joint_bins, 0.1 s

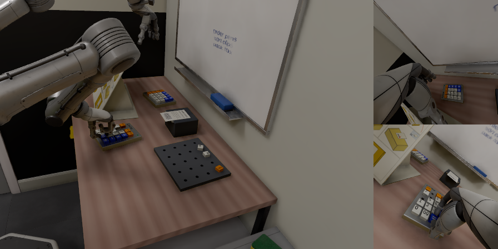R joints 110 29 -118 133 47 -75 147, 511 21 798, 6 1 -100, 99 -11 6, 5, tips 17 35 122, 19 66 124, 7 47 72, -10 45 64. L joints 116 41 -96 47 -91 81 -122, 799 162 1113, 0 0 -100, -87 -50 0, 104, tips 9 10 133, 25 -112 135, 6 -113 135, -11 -113 131. Torso joints 569. Base. Camera 214 -817 1379, 56 65 -51, 79 -61 8

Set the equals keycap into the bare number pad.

128 128 128 128 128 128 128 13 128 127 128 128 129 128 128 128 128 128 128 128 128 128 128 128 128 128 128 255 128 128 128 128 128 128 128 128 128 128 128 128 128 128 128 128
